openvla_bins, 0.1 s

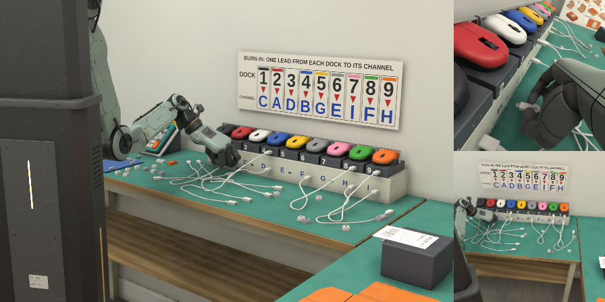R -1 53 1968, 25 84 48, 79 11 -60, 1, tips 22 42 128, 25 70 131, 8 53 76, -13 51 68. Base. Camera 552, 0 -97 -24

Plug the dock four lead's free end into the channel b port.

134 126 120 128 142 131 0 128 129 127 128 127 127 128 128 128 128 128 128 128 128 128
